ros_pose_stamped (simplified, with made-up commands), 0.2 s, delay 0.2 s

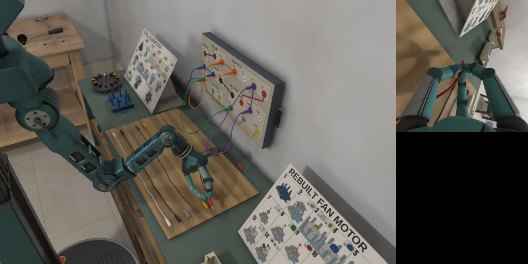R 493 -249 924, 0 -86 -51, -87 -25 43, 3, tips 0 -9 153, 8 4 153, -10 6 153. Base. Camera 121 -834 1766, 38 67 -63, 88 -48 2
pose: {position: {x: 0.4934, y: -0.2494, z: 0.9240}, orientation: {x: 0.752, y: -0.435, z: 0.247, w: 0.429}}
gripper: {position: 0.0026}
thumb: {thumb_x: 0.0000, thumb_y: -0.0088, thumb_z: 0.1526}
index: {index_x: 0.0078, index_y: 0.0045, index_z: 0.1527}
middle: {middle_x: -0.0096, middle_y: 0.0055, middle_z: 0.1535}
base: {forward: 0.0000, left: 0.0000, turn_left: 0.000}

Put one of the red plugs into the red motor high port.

pose: {position: {x: 0.4731, y: -0.2866, z: 0.9690}, orientation: {x: 0.757, y: -0.424, z: 0.266, w: 0.421}}
gripper: {position: 0.0003}
thumb: {thumb_x: 0.0000, thumb_y: -0.0082, thumb_z: 0.1524}
index: {index_x: 0.0071, index_y: 0.0042, index_z: 0.1525}
middle: {middle_x: -0.0076, middle_y: 0.0046, middle_z: 0.1525}
base: {forward: 0.0003, left: 0.0000, turn_left: 0.000}
